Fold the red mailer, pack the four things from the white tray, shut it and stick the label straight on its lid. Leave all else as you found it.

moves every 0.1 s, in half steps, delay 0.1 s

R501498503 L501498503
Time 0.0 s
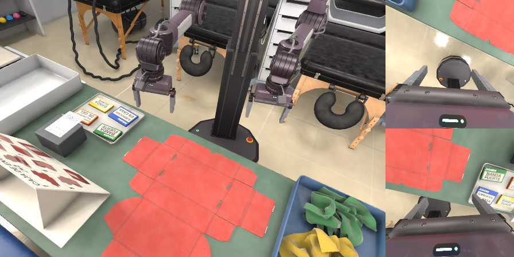C546 R478641409500600500402500519110e508588494 L575644405500600500402500519110e622589483

R502496501
R500492494497500503500
R497486482493500508500
R497476470490498512500
R499466458486498517500
R501460450483496520500
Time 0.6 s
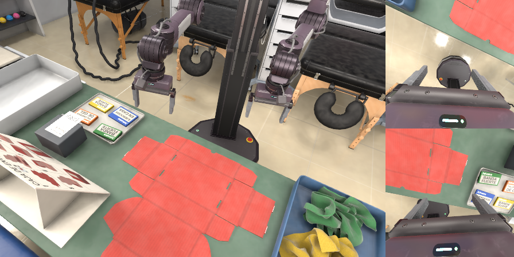C546 R478637403493600494402494518110e504587494 L575644405500600500402500519110e622589483

R507454445481492521500
R514442443480488523500e448484479
R521436446481484528500e437478474
R525436455482480530500e431472474
R527448469485478529500e432468475
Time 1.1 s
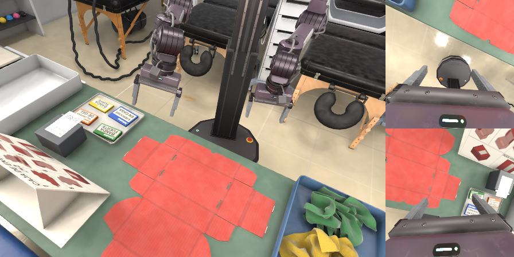C546 R481622388472593476404473510110e489582489 L575644405500600500402500519110e622589483

R539452470483474526500e434462469
R569442453476464518500e442454457
R606432437472452504500e452448445
R626434445477446495500e460444439
R624452474485446493500e461438444
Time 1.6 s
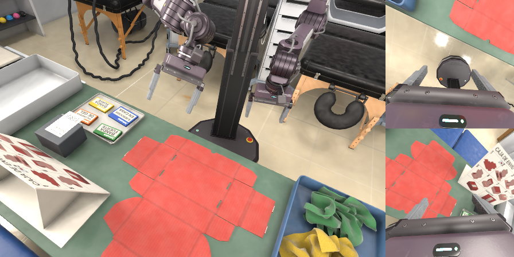C546 R499607374471579446410458487110e473569478 L575644405500600500402500519110e622589483

R607474506495450494500e461436452
R582494534508456494500e463434459
R552510554518462497500e467434466
R523522566523470501500e469434473
R502528574529478503500e471438478
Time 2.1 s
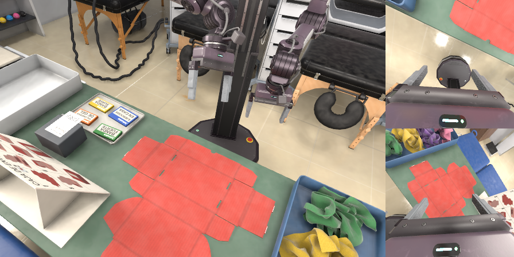C546 R521604381498582443422463450110e463552468 L575644405500600500402500519110e622589483

R482528576530486505500e478442483
R470524575529494507500e481450488
R464520568529498507500e484456491
R464514560525500506500e489464495
R467510551521502507500e491472495
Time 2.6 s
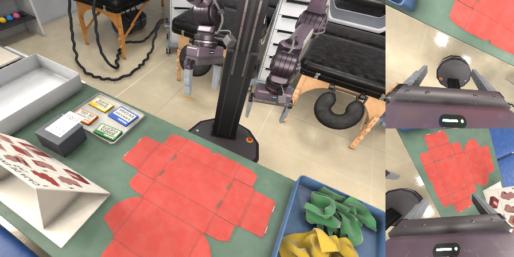C546 R514612400497594467428475435110e457538467 L575644405500600500402500519110e622589483

R475506538515502507500e495480494
R484502524509502505500e499488496
R495498511506502502500
R501498504
hold
